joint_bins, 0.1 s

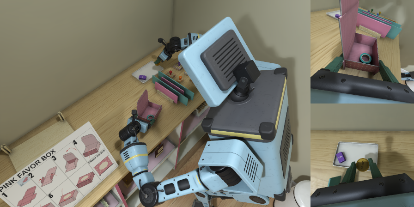R joints 110 55 -84 85 -113 58 33, 681 -379 927, 58 2 -81, 3 -100 0, 37. L joints 72 32 -49 91 -82 60 -54, 537 43 864, 4 -87 -50, -100 -5 1, 92. Torso joints 396. Base. Camera 144 628 1867, 31 -55 -78, -88 -47 -1

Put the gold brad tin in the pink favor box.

130 132 130 147 124 138 142 1 128 128 128 128 128 128 128 191 128 128 128 128
